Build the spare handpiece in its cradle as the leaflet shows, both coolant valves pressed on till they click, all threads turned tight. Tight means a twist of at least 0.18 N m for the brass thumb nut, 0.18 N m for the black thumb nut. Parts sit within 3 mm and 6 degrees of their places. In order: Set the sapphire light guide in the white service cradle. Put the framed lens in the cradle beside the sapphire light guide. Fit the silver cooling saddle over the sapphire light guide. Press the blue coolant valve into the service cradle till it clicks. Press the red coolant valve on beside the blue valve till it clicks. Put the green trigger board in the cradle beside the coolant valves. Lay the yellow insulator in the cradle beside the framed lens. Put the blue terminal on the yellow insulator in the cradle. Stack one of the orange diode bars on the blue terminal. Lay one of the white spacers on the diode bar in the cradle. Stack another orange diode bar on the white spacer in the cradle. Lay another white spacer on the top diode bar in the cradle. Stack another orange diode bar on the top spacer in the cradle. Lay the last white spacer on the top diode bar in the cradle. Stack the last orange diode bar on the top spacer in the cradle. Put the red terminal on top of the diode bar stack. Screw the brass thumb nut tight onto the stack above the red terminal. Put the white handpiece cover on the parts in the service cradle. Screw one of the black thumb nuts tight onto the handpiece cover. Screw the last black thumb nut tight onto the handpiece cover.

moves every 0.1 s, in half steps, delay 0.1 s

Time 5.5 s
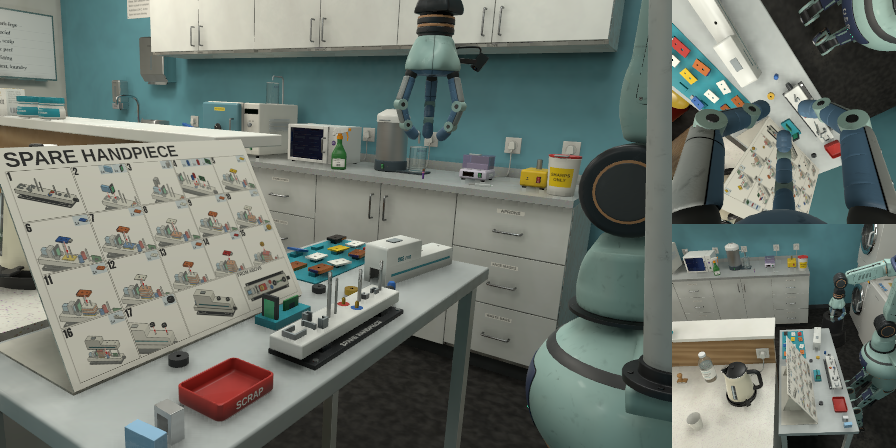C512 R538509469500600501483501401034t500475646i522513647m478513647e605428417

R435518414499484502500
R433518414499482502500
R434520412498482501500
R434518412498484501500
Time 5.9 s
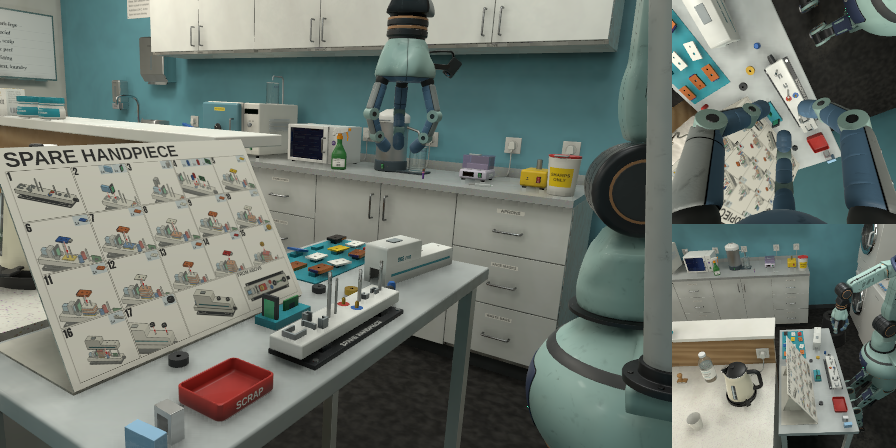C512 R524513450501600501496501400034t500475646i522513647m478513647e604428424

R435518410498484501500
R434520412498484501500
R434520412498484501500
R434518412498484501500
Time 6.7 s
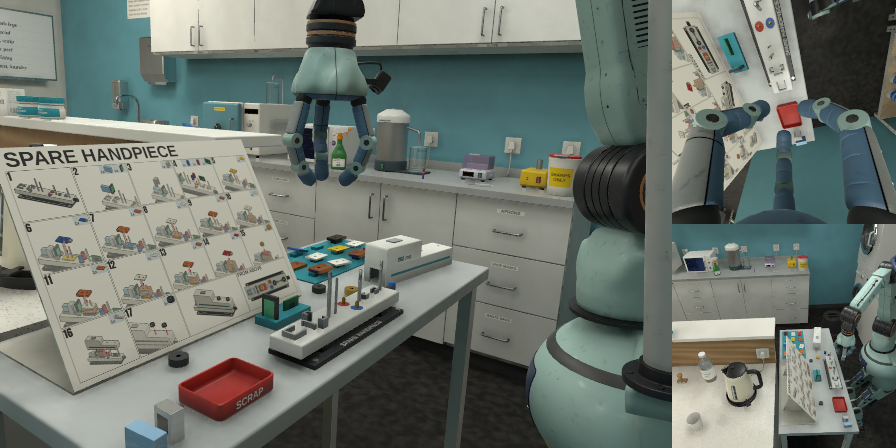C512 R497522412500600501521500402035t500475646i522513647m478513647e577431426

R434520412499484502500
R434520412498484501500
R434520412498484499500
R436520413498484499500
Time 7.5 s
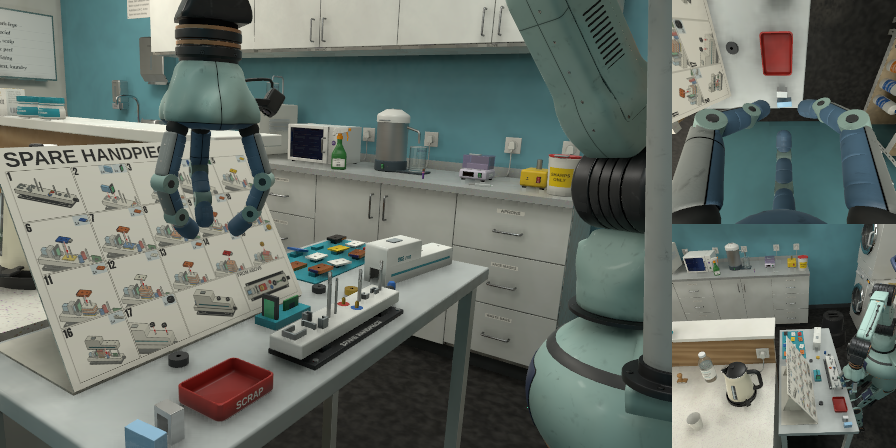C512 R471529377500600500543500409035t500475646i522513647m478513647e546446408

R457572441498490501500
R469590462498494501500
R483602480499496502500
R494606492
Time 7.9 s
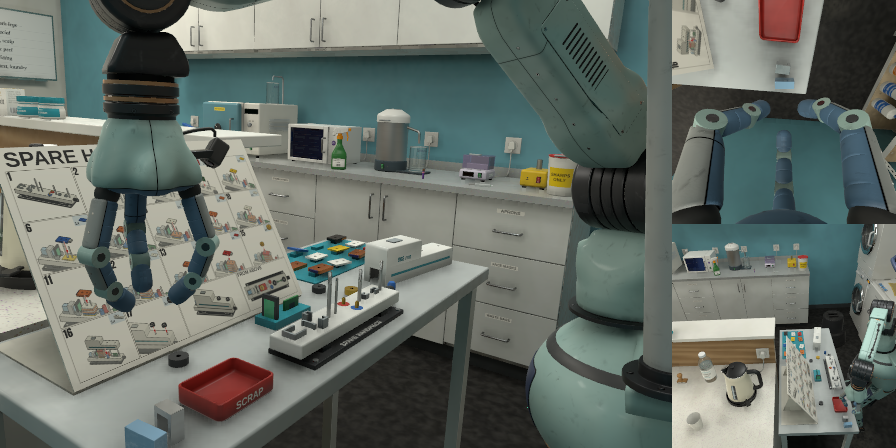C512 R459545361500600500551500414035t500475646i522513647m478513647e534459398

R498598499
R499586502
R499562502
R500536500
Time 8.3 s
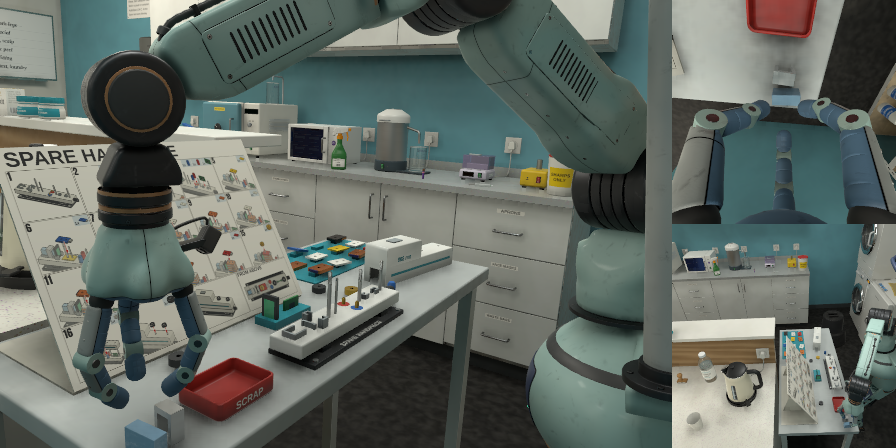C512 R459566360500600500552500414035t500475646i522513647m478513647e529467395

R500516500
hold
hold
hold
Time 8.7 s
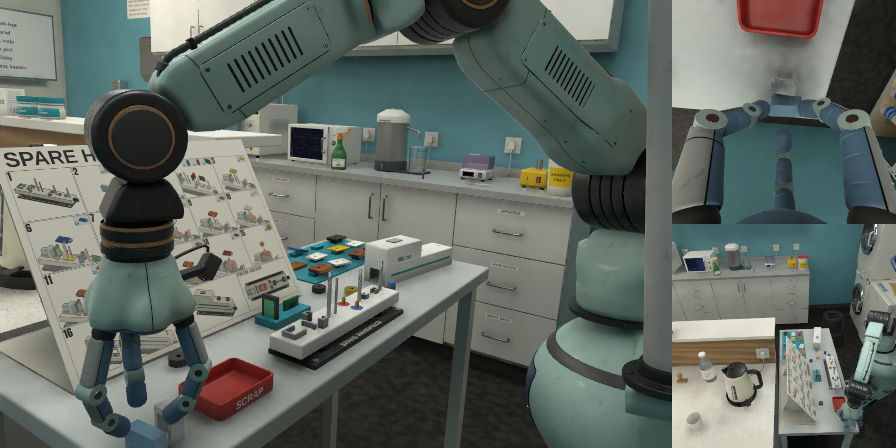C512 R459571360500600500552500414035t500475646i522513647m478513647e528469395

R503508503
R507520506
R505526506
R501524502
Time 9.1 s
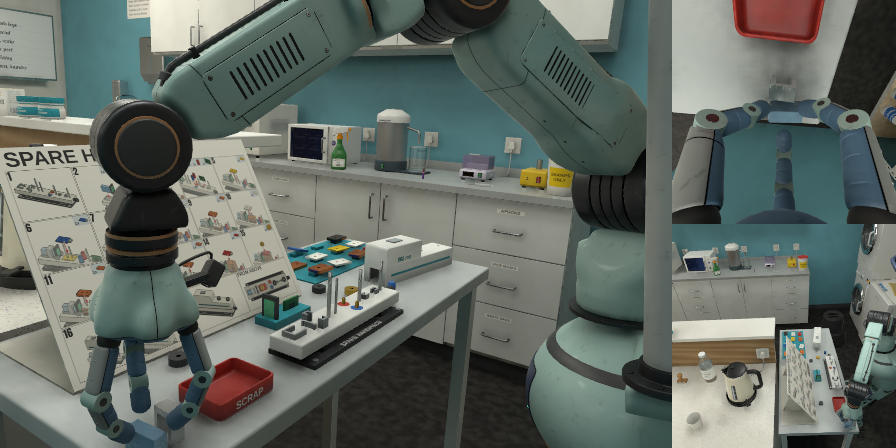C512 R460574361500600500552500414035t500475646i522513647m478513647e528469395

R500516500
hold
hold
Rt500505500i496498500m504498500
R500500500499500498500
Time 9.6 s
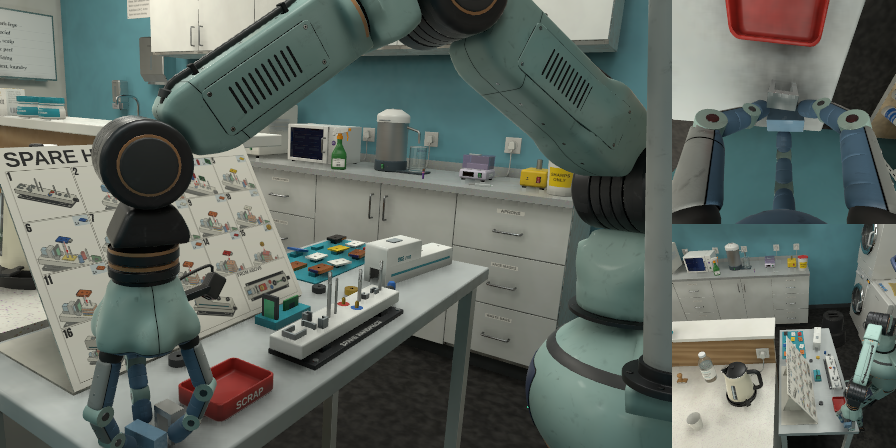C512 R460576361500600500552500414035t500475646i522513647m478513647e527470395

Ri496498500m504498500
R500500500500500500500t500501500i499500500m501499500
Rt500504499i495497498m505497498
Rt500507497i491495496m509495496
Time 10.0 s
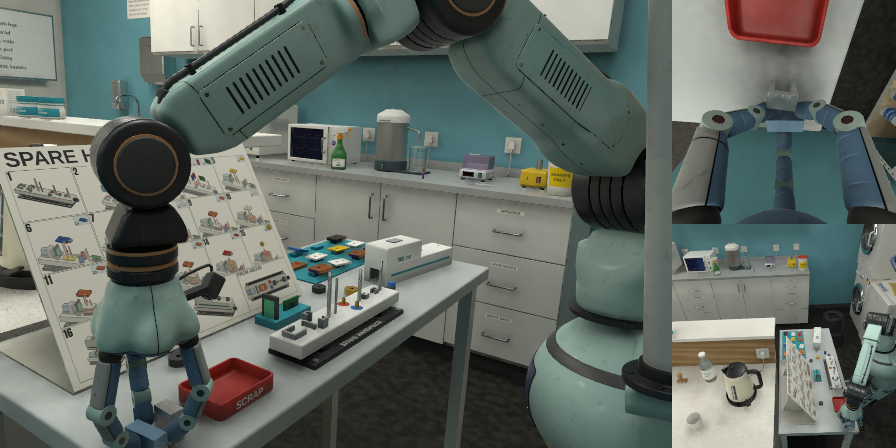C512 R460576361501600500552499414026t500479646i519511647m482511647e527470395

Rt500509497i489494495m511493495
Rt500507497
Rm511493495
Ri494500498m512493494
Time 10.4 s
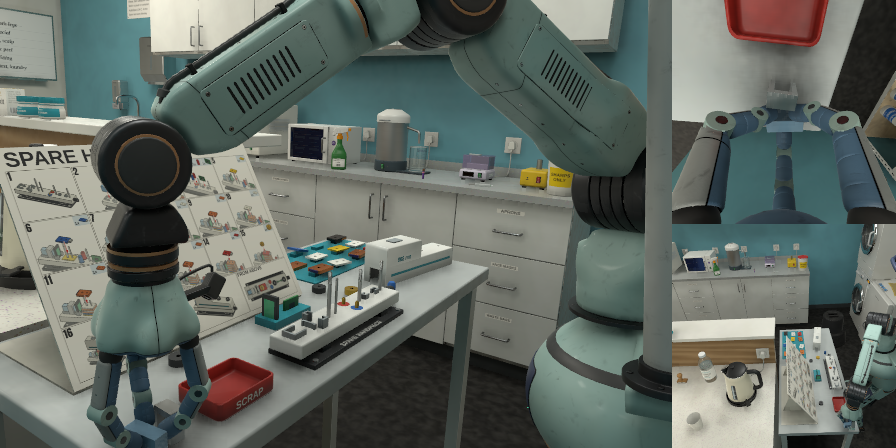C512 R460576361500600500552500414018t500484645i514506644m483510646e527470395

Rm512492494
R500498500i494502498
R499494498m511492494
R497490495
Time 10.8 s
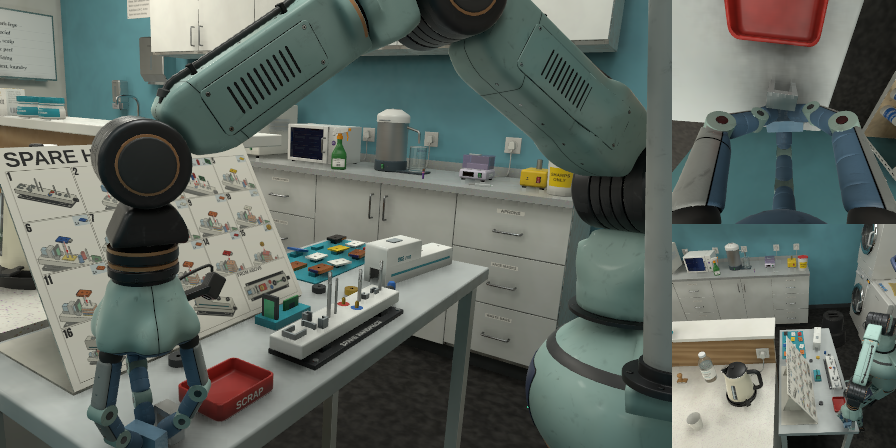C512 R460576361500600500552500414017t500484645i513506644m483510646e527470395

R497480495
R499468498
R500466500500502500500i494503499
R503468505500504500500
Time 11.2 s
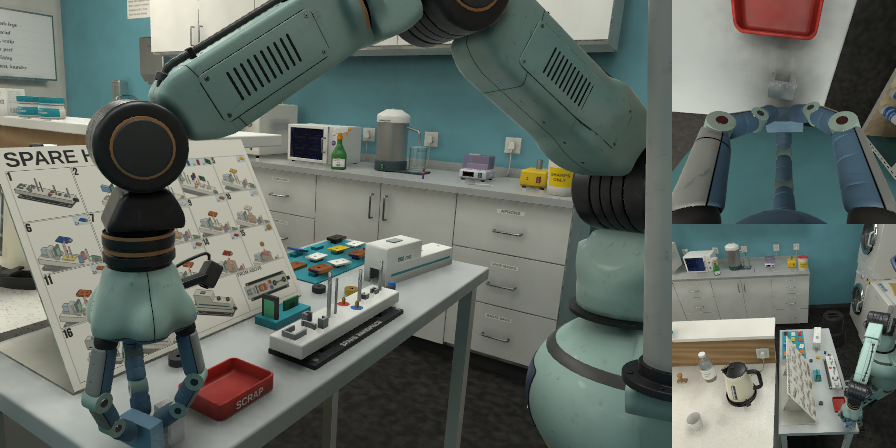C512 R459572360500600500552500414017t500484645i513506644m483509646e528469395

R510458517500516500500
R521450533500532500500
R533460551501548502500
R542476564501560502500
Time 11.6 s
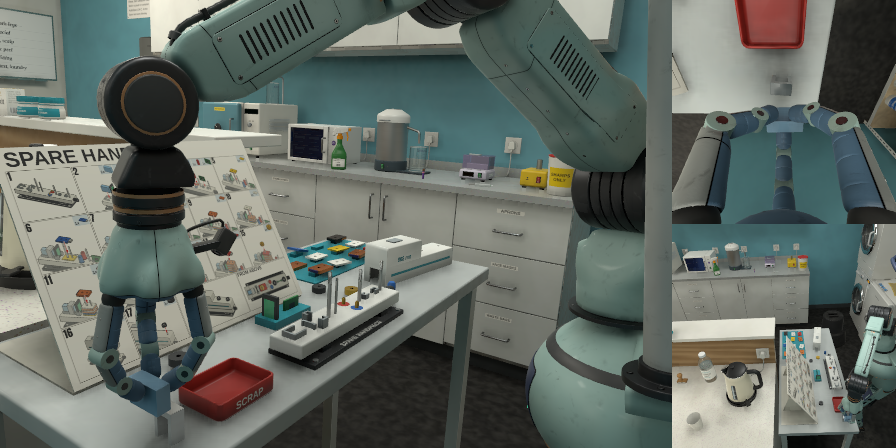C512 R461565363500600500544500410017t500485645i513507645m483510646e532462398

R544492569499566502500
R546500570499568502500
R546502570500568500500
R546502572499568502500t499503499i494504499m511491494
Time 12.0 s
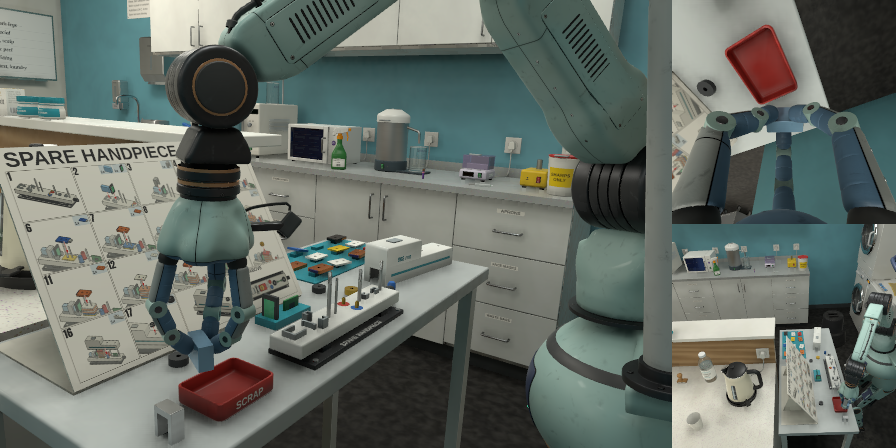C512 R471560379498600501493500400017t500485645i513507645m483510646e540451407

R546502572501566502500
R546502572499568502500t500505498i494497497m511494495
R546502570499568502500
R546504570499566502500
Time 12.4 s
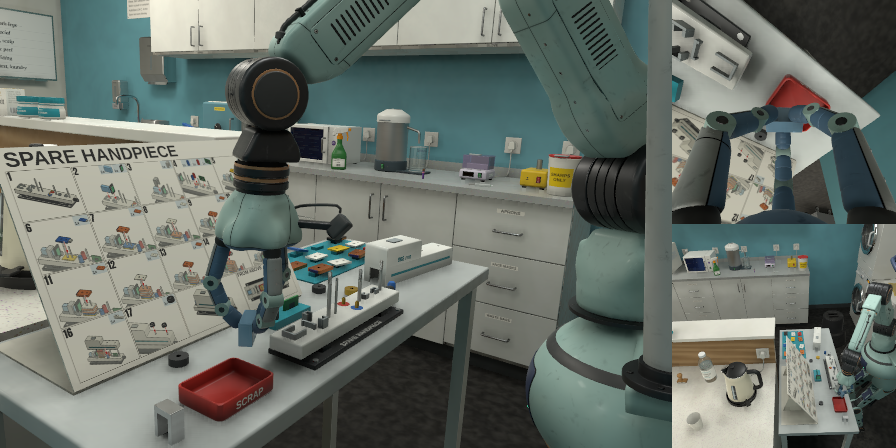C512 R480561392497600502451500413017t500484645i512507645m482509646e548444415

R542506564499562502500
R536506556499554502500
R526510539499538502500t500503498i495501498m509493495
R514510523499522502500t500503499
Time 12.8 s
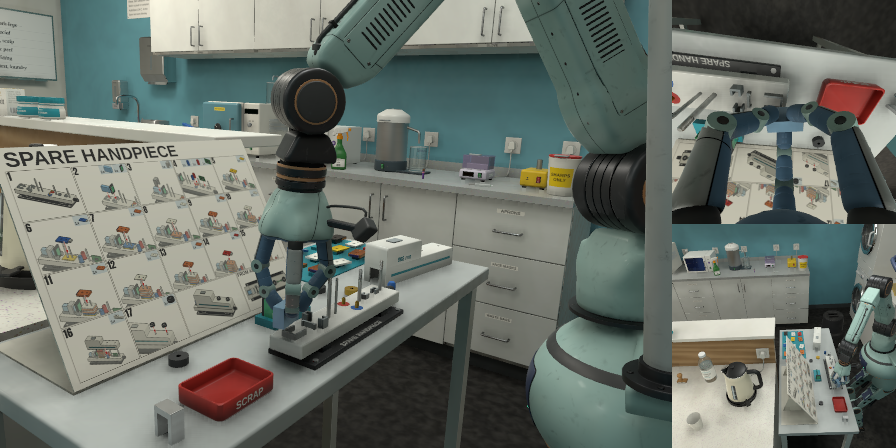C512 R490562408495600503413497450016t500485645i513505644m483510646e555440421

R505508510
R501502502i494501498m510493495
Rt500504498m511493495
Ri495501498m510493495
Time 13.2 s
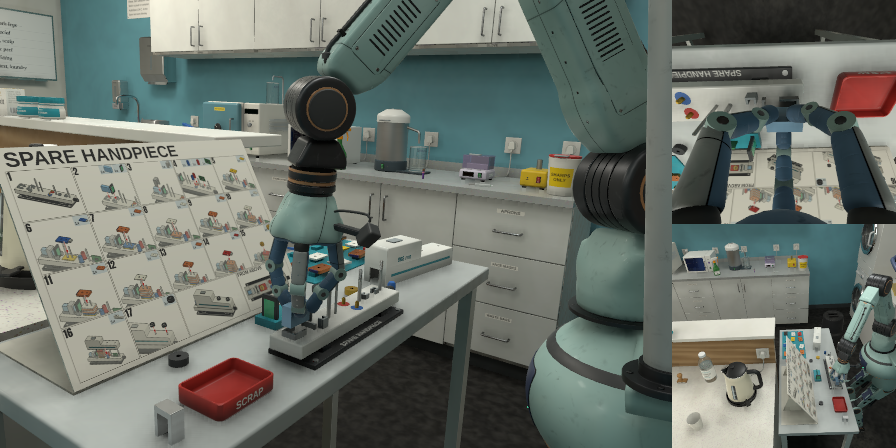C512 R492564411495600503409496459016t500485645i512505644m483510646e555439423

Rt500503499i496502499m509494496
R502502501503502497500
R503504503504504495500t500503499m510493495
R503506503m509493495
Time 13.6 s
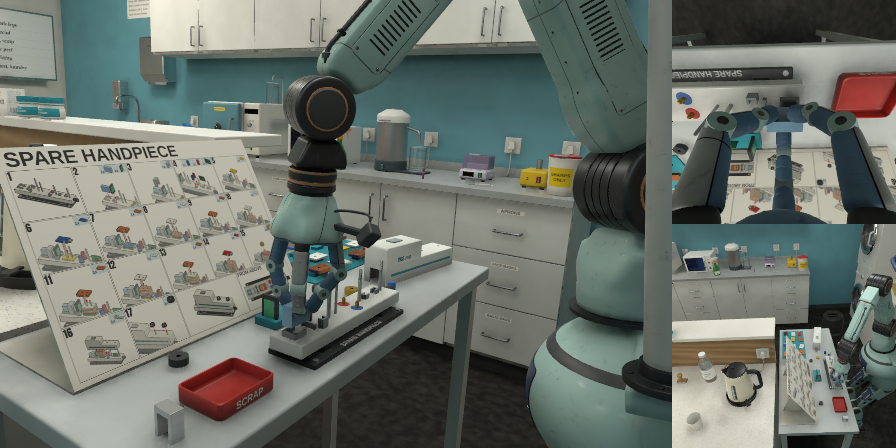C512 R493564411496600504409498459016t500485645i512505644m483510647e555440422

R503506503501502496500t500502499i497503500m508494496
R502506501t500501499i498503500m507495497
R500506500i498504500m506495497
R500506500i499503500
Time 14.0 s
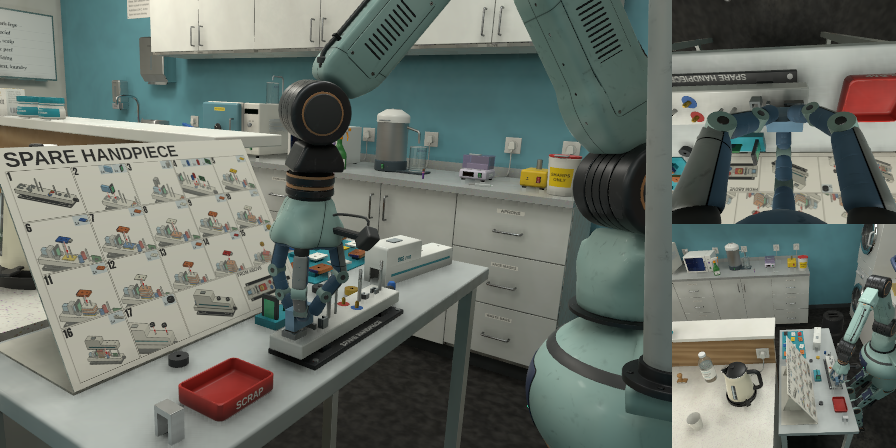C512 R493565412499600505408501461017t500485645i513506644m483510647e554440422

R500506500t500502499i497503499m507494496
R500508500t500504499i494501498m510492495
R500508500t500504498i493500497m511492494
hold
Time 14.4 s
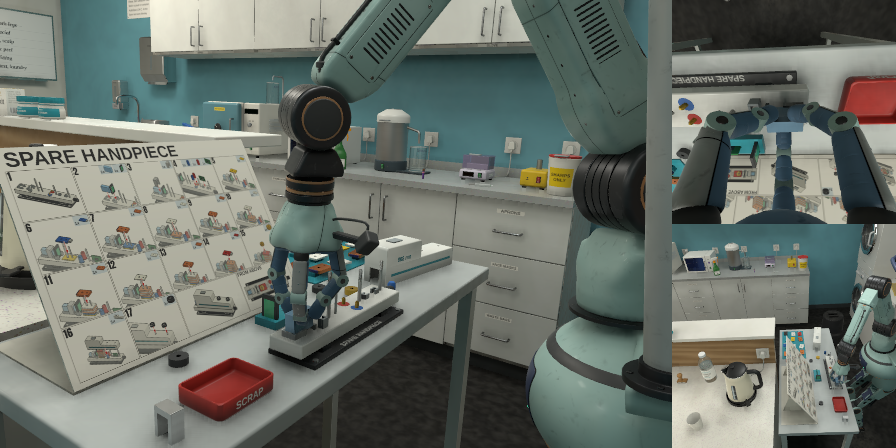C512 R493567412499600505408501461017t500485645i513506644m483510647e553441422

Ri494501498
hold
Rm511492494
R500502500t500503499i496501499m508494496
Rt500501500i498500500m503498499
Rt500499500i501501500m499501500
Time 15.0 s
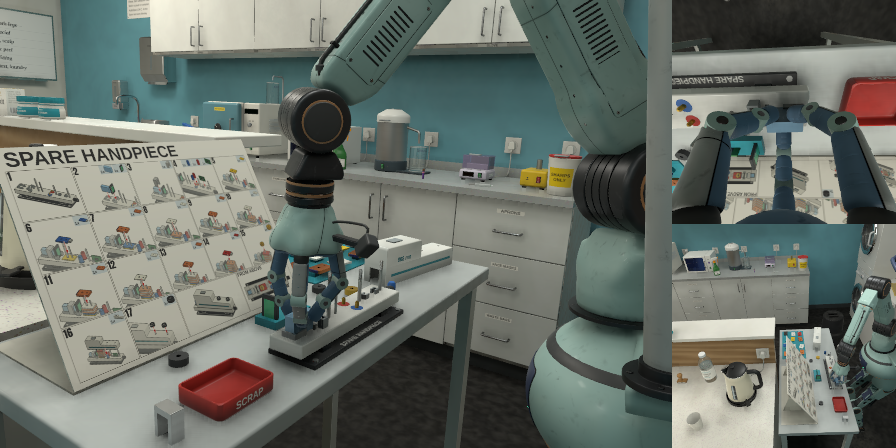C512 R493567412499600505408501461016t500485644i512505644m483510646e552441422

Rt500497500i503502500m497502500
Rt500496500i504503500m497502500
hold
Rt500498500
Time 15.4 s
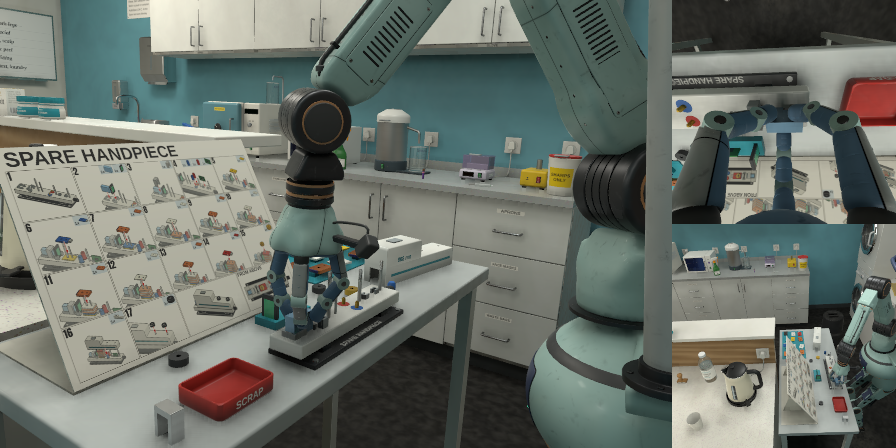C512 R494567412499600505408501461021t500482645i514506644m480511647e552441422

hold
hold
hold
R500486500
R499472502
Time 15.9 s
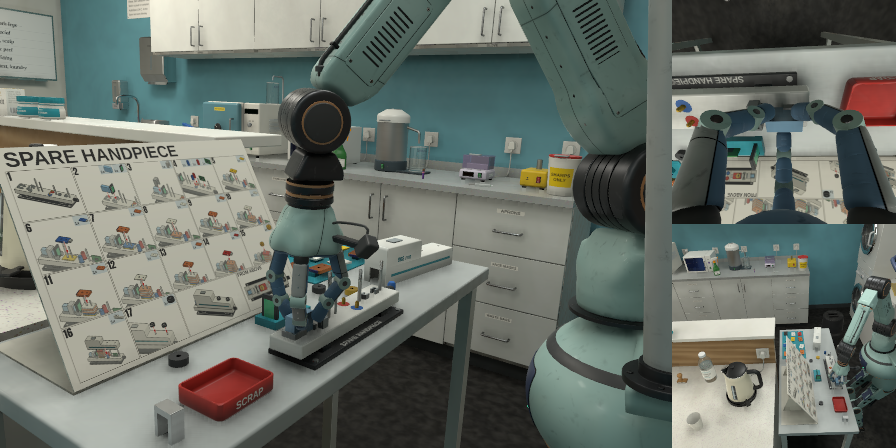C512 R493567412499600505408501461025t500480645i517508644m479512647e552441422

R499460504500502500500t500499501i501501501
R497454510500504500500t500501502i500502503m505497500
R488472528498512499500
R477498550498524499500t500503501i498500502
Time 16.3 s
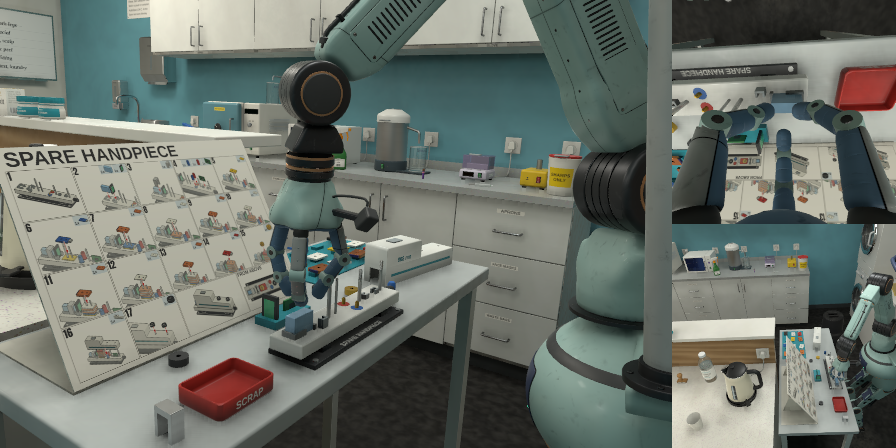C512 R493559413498600505407500463025t500480646i517509646m481511647e557439423

R466518573496534499500t500501500i498499500m503499499
R458524586496540501500t500505498i493496497m507496497
R460526586496540499500t500501500i499499500m502499500
R465524577496538499500
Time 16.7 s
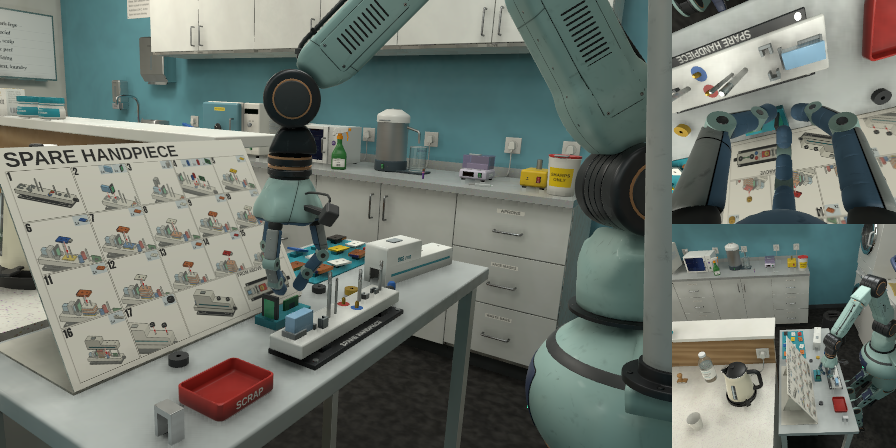C512 R485562429500600502401500488016t500484646i513508646m486508645e552442428

R475518555498528499500
R484512533499516502500i501501500
R494506515
R499500504502502501500
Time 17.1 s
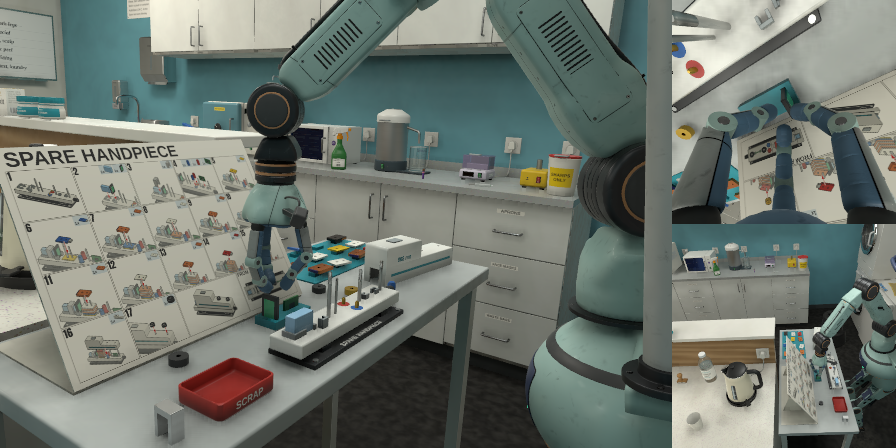C512 R481566439501600500400501506017t500483647i515508647m486508647e546446433

hold
hold
R499512498
R497522497
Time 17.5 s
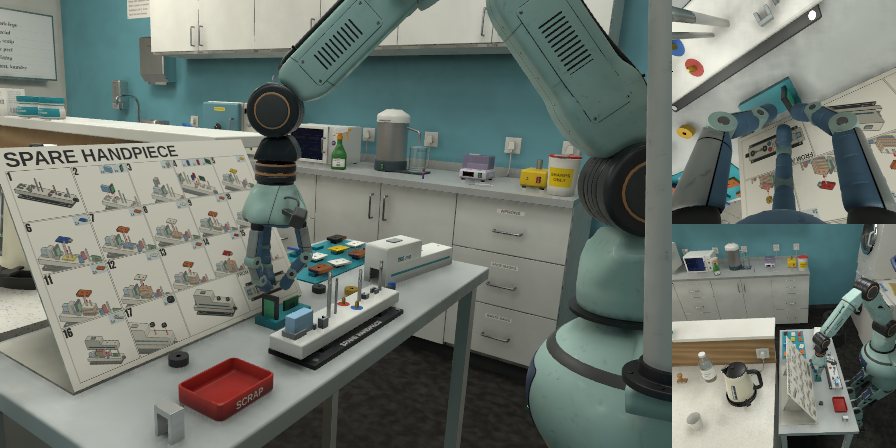C512 R480566440500600500400500507017t500483647i515508646m486508647e546446433

R499528498500502500500
R500524500
R500514500
hold
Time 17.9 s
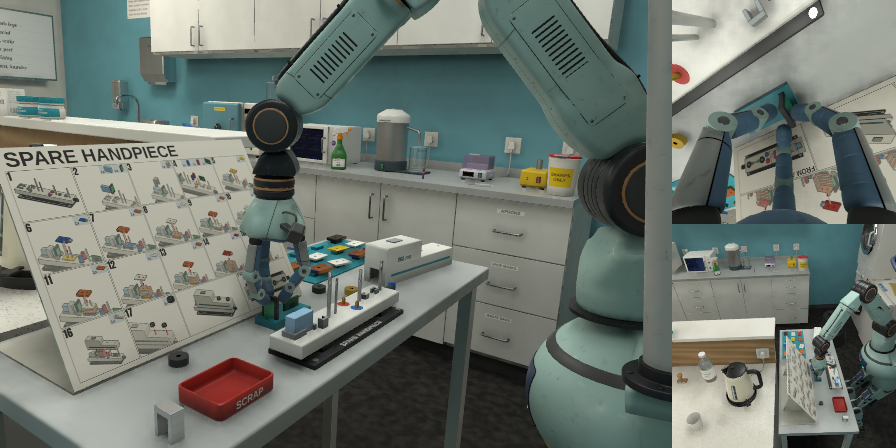C512 R480571440500600500400500508017t500483647i515508646m486508647e543449433

hold
Rt500505500i496498500m504497500
hold
Rt500505500i496498500m505497500
Rt500505500i496498500m505497500
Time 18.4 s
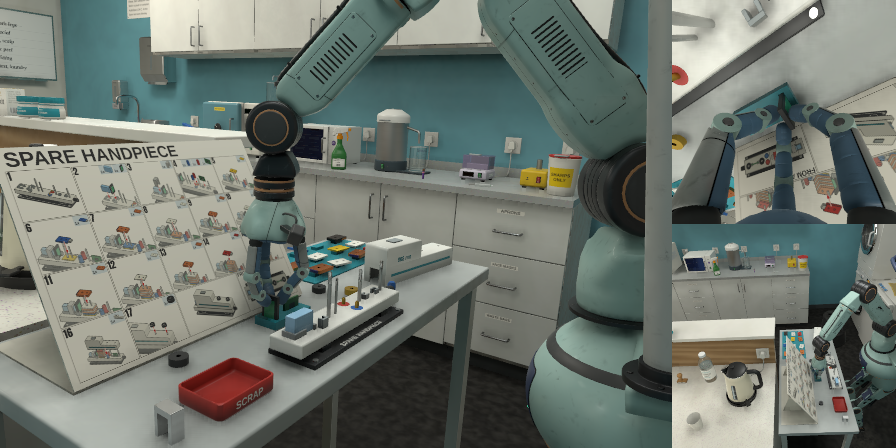C512 R480571440500600500400500508011t500487647i512507647m488506647e543449434

Rt500503500i500500499m505498500
Rt500500499m506497500
Rt500502499i498498499m503499499
Rt500505498i492495497m505498497
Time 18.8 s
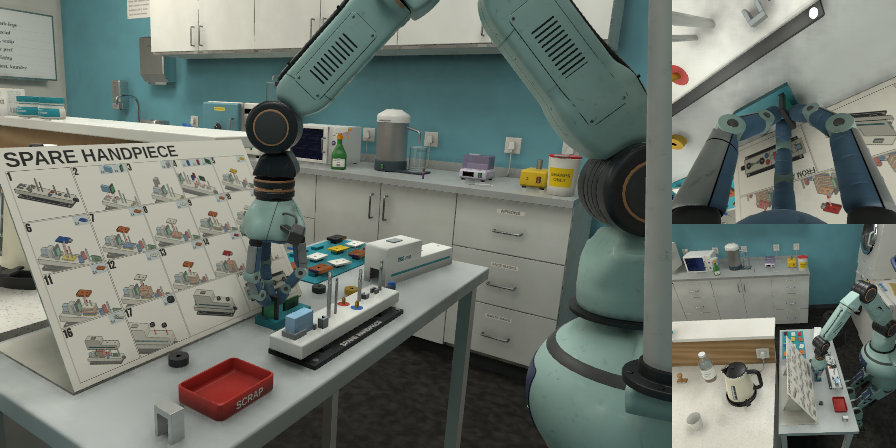C512 R480571440500600500400500508007t500489647i513508647m492504648e543449433

Rt500508497i488493495m509496494
Rt500509495i486493493m511494492
Rt500508496
hold
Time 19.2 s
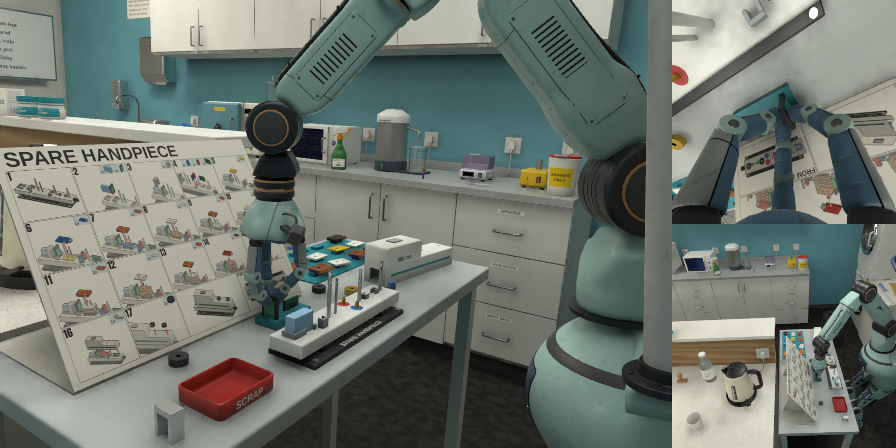C512 R480571440500600500400500508003t500492646i511507647m494503646e543449434

Ri488492493m510496494
hold
hold
R500490500
R502476499
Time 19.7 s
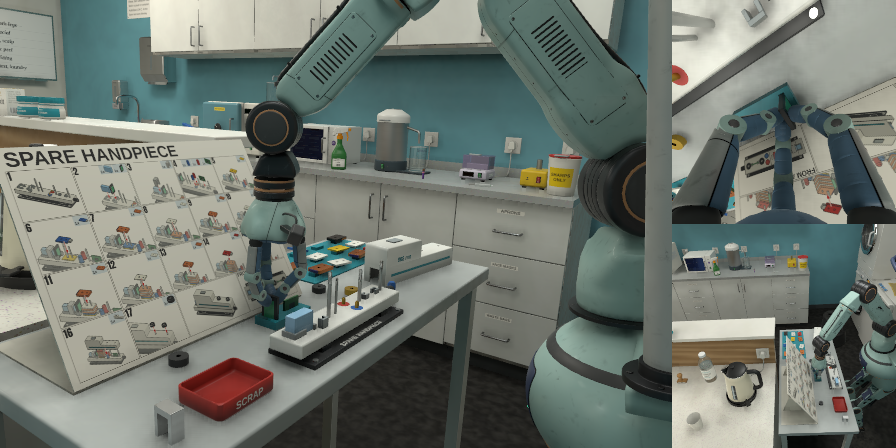C512 R480571440500600500400500508003t500492646i511507647m494502646e543449434

R506456495
R509440490
R522436475
R533446464
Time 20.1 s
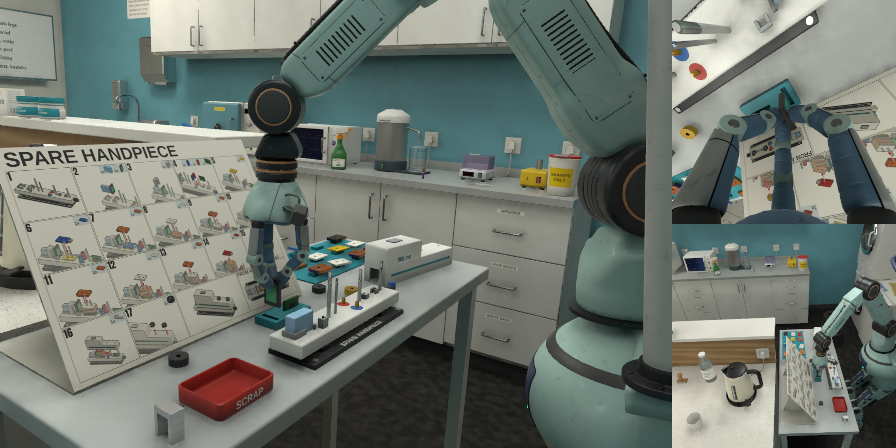C512 R481562439500600500400500508003t500492646i511507647m494502646e548445433

R536466463
R533488466498500499500i488492493m510497495
R527500470
R527502472
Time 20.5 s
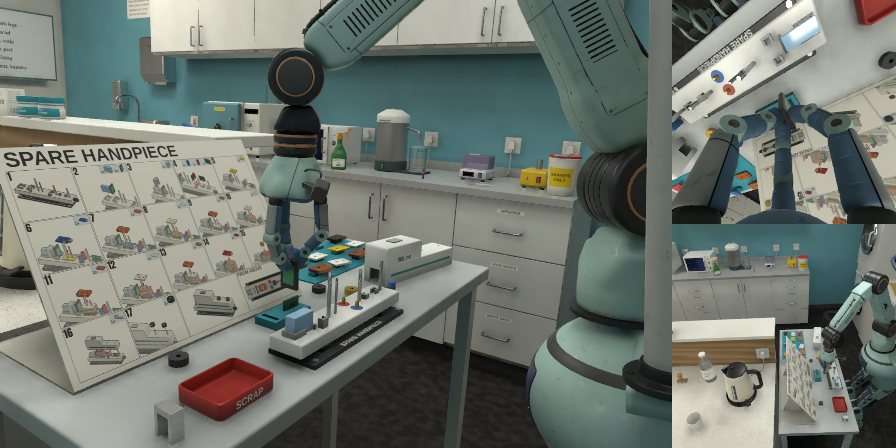C512 R488555431500600500400500508003t500492646i511507647m494502646e557439430

R533506464
R537510459498498499500
R530512467
R518512482
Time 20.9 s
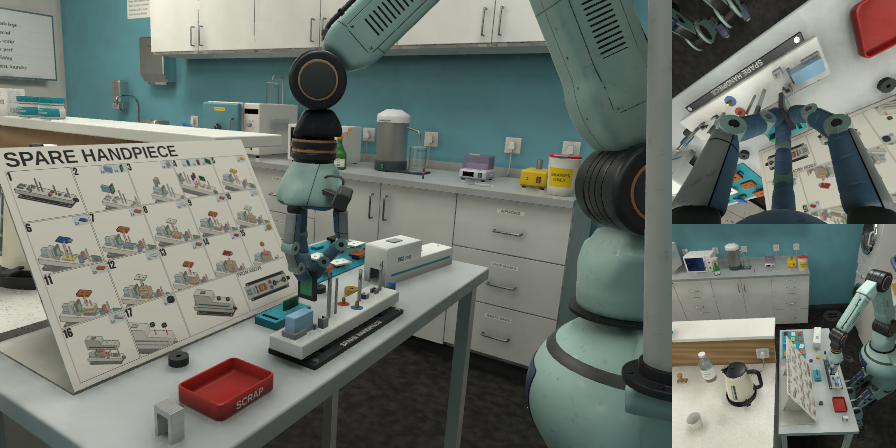C512 R495556423500600500400500507003t500492646i511507647m494503646e561437427

R506508493
hold
hold
Ri488491493m510498495
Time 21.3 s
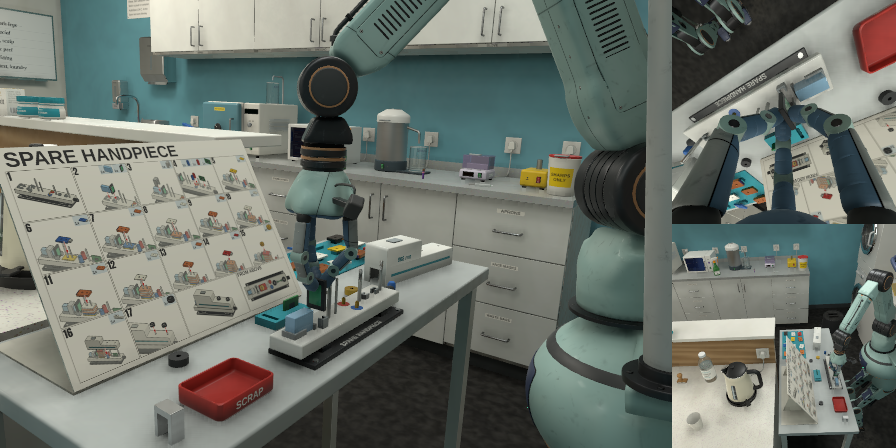C512 R498558421500600499400500507003t500492646i511507647m494503646e561436427

R500500500
R500504500498500501500
R500508500497500503500
R499508502497500503500
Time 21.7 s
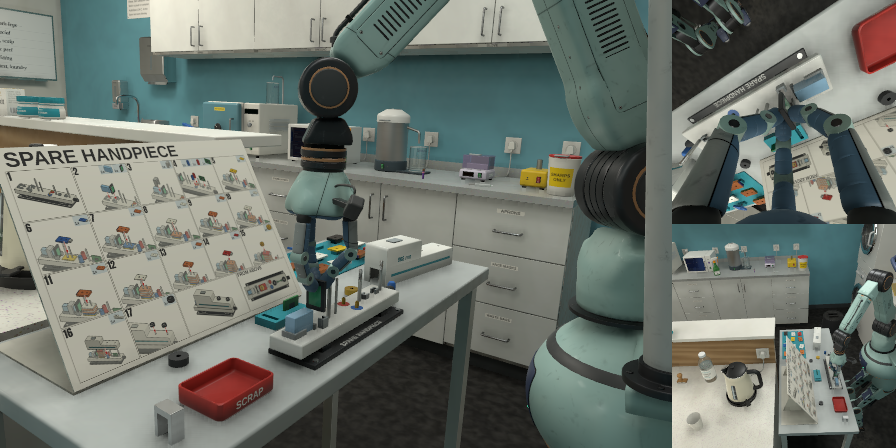C512 R498558421500600498400500507003t500492646i511507647m494503646e561437427

R499508502496500501500
R500508500
R500506500
R501508498
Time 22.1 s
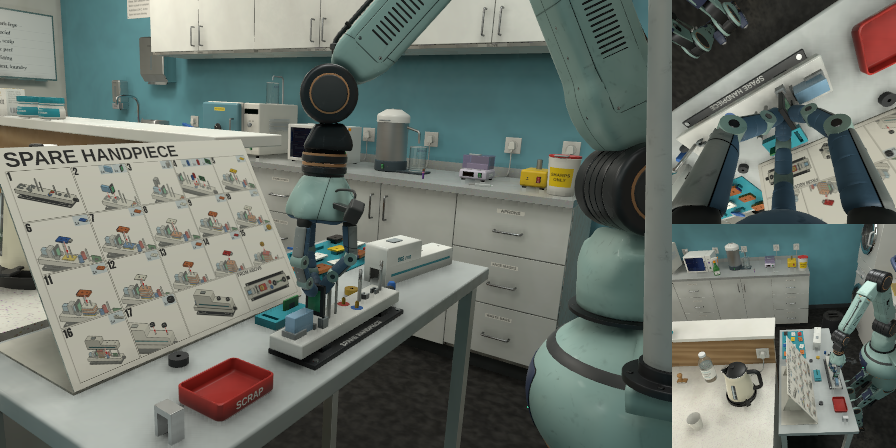C512 R498560421499600496400499507003t500492646i511507647m494503646e561437428

R500508500
R500510500
R500512500
R500510500
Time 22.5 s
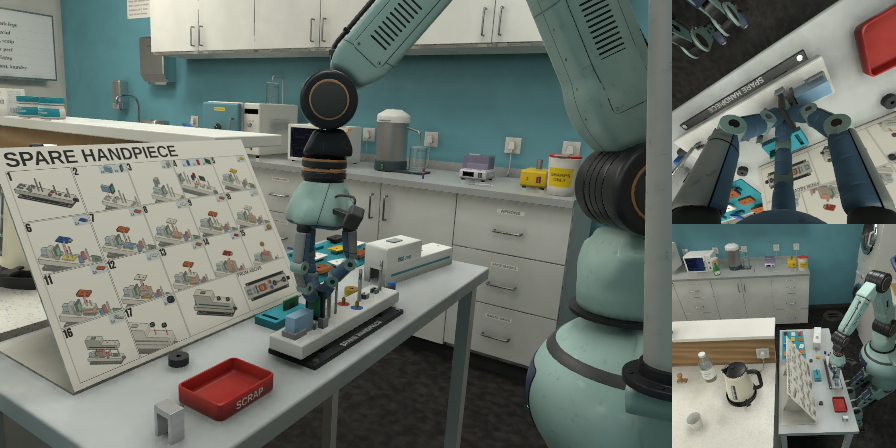C512 R498562421499600496400499507003t500492646i511507647m494503646e559437428

R500508500
hold
Ri488490492m509498495
hold
Ri488493493m510495494
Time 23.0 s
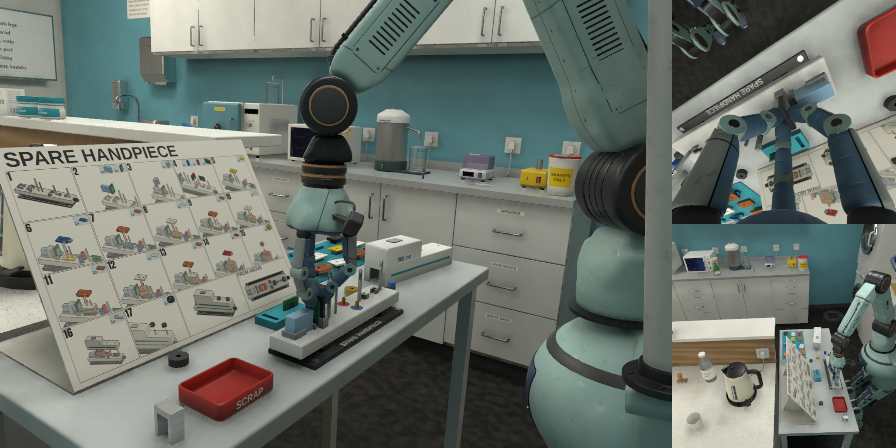C512 R498563421499600496400499507003t500492646i511506647m494503646e558438427

hold
Rt500503497i492495495m505498496
Rt500496499i499499498m497503499
Rt500491501i504502500m492506501
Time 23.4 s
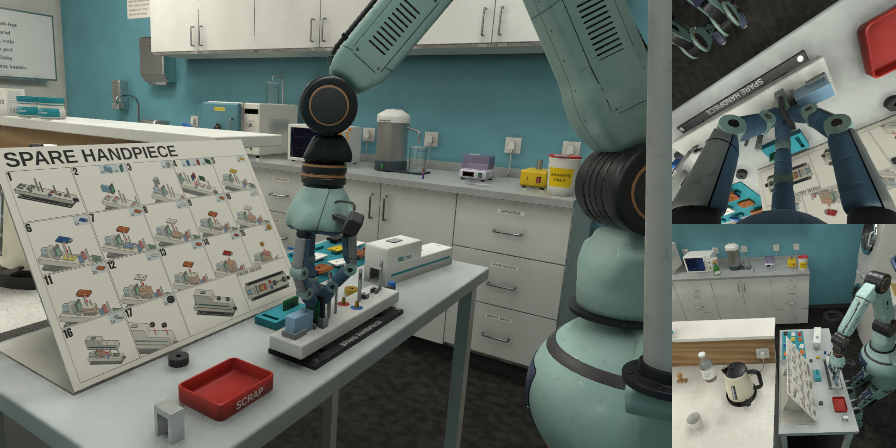C512 R498563421499600496400499507003t500491646i511507647m493502646e558438427

Rt500491501i504502500m491507501
Rt500492502i504502501m491507502
Rt500497501m496503501
Ri501501500
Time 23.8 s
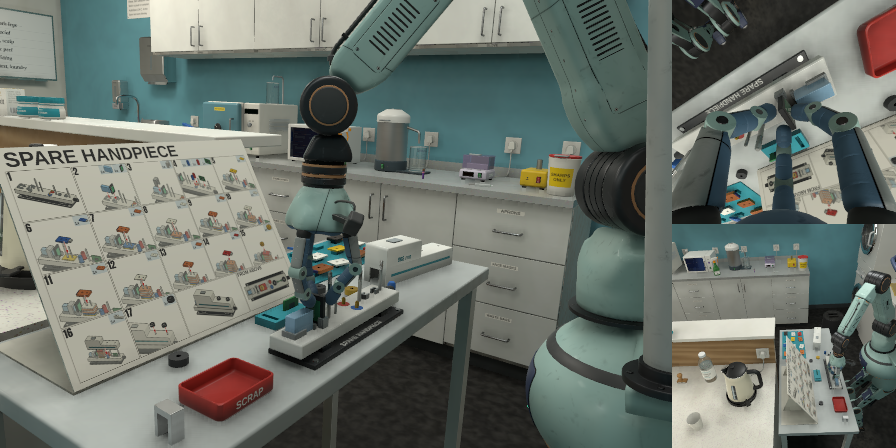C512 R498563421499600496400499507020t500482647i515509647m484509647e558438427

Rt500501500m501500500
hold
hold
hold
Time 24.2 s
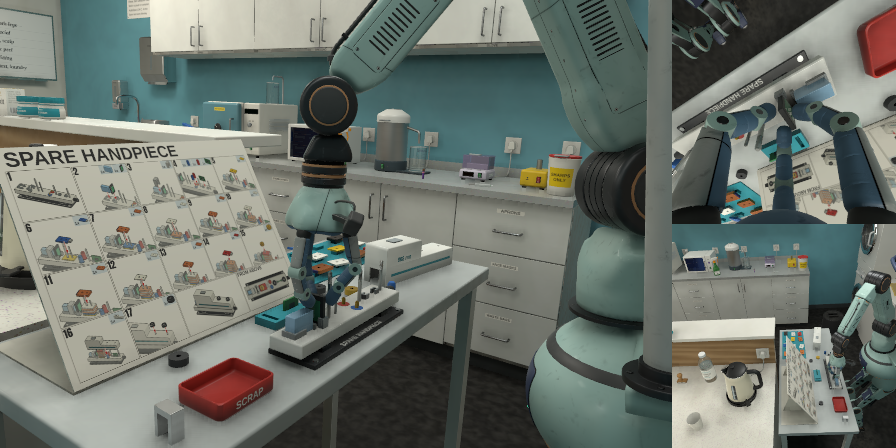C512 R498563421499600496400499507020t500482647i516509647m484509647e558438427

hold
hold
hold
hold
hold
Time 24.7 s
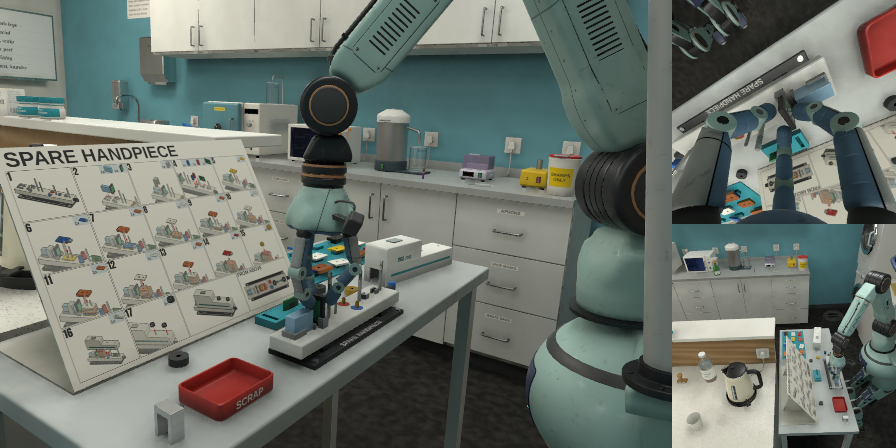C512 R498563421499600496400499507020t500482647i516509647m484509647e558438427

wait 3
R500490500
R501474498t500494500i505503500m495502500
R498456493t500491500i508504500m492504500
R490448485499500502500i507504500
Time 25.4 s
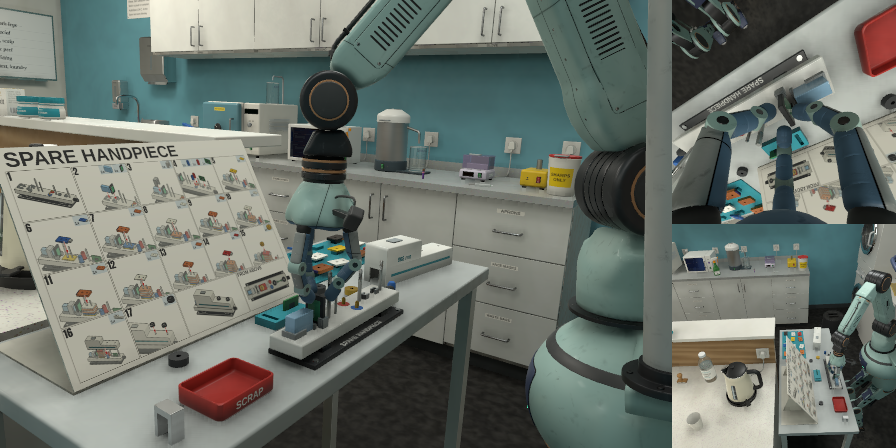C512 R498561421499600496400499507022t500481647i516510646m484510647e560437427

R475464464497502503500
R462490443
R450512427497502503500
R445522417494504505500
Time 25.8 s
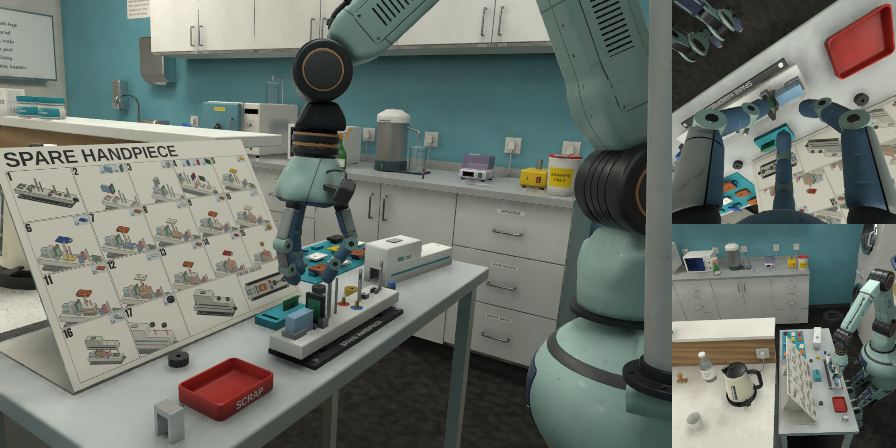C512 R494553415497600495400498508037t500473647i523513646m477513647e561437425

R446526415493504504500
R444526415494502505500
R444526415494502507500
R444526415494502507500
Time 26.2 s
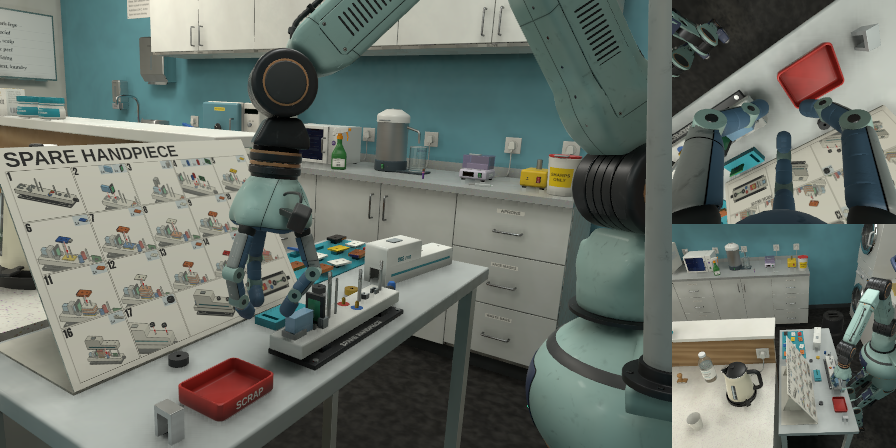C512 R482558397495600492401496510038t500473647i523514647m477513647e550443418

R444526415494504507500
R446526415492504506500
R450524423493502504500
R457520433494502505500
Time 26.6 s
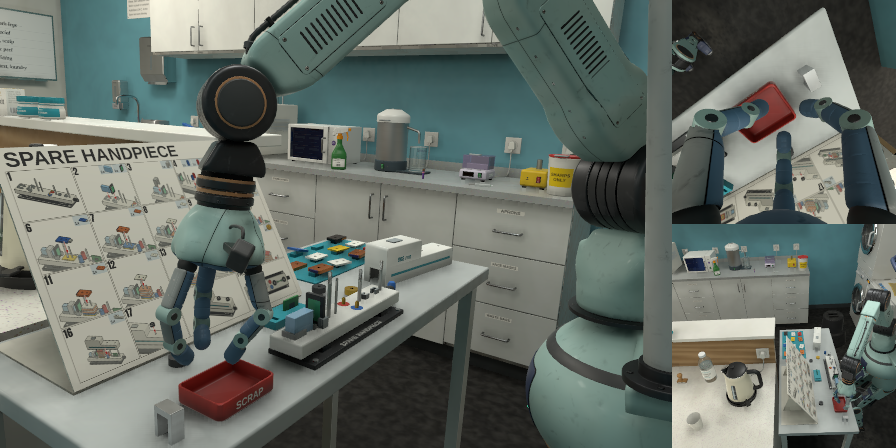C512 R468564376491599488401492513038t500473647i523514647m477513647e539451409

R468514451
R479510471497500503500
R491504487
hold
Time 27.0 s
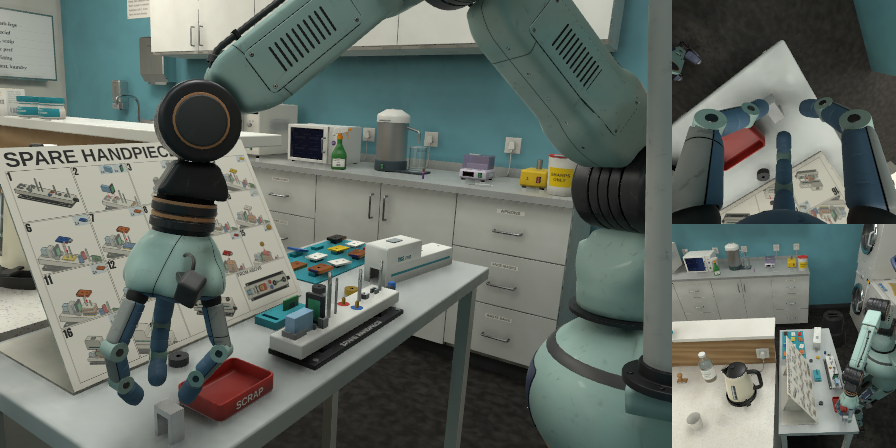C512 R461568365489598486401491514038t500473647i523514647m477513647e534458404

hold
hold
R499512502
R499524502
